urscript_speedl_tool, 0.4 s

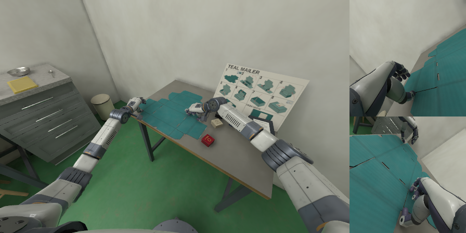R 122 540 557, 1 98 21, -82 -12 56, 31, tips 16 15 107, 16 79 108, 6 44 75, -9 40 66, -21 39 60. L -221 510 634, 17 79 60, -21 62 -76, 41, tips 14 -19 124, 21 -75 125, 4 -76 125, -12 -76 122, -28 -78 109. Base. Head 6 44. Camera 1341, 0 69 72, 100 0 0

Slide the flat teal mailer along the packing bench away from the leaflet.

speedl(in_tool([0.000, 0.000, 0.000, 0.00, 0.00, 0.00]), a=5) # right
rq_move(172) # right
set_thumb([0.002, 0.002, 0.000]) # right
set_index([0.000, 0.000, 0.000]) # right
set_middle([0.000, 0.000, 0.000]) # right
set_ring([0.000, 0.000, 0.000]) # right
set_little([0.000, 0.000, 0.000]) # right
speedl(in_tool([0.000, 0.000, 0.000, 0.00, 0.00, 0.00]), a=5) # left
rq_move(109) # left
set_thumb([0.004, 0.007, -0.001]) # left
set_index([0.000, 0.000, 0.000]) # left
set_middle([0.000, 0.000, 0.000]) # left
set_ring([0.000, 0.000, 0.000]) # left
set_little([0.000, 0.000, 0.000]) # left
set_base([-0.121, 0.069, -0.001])
set_head([0.00, 0.00])
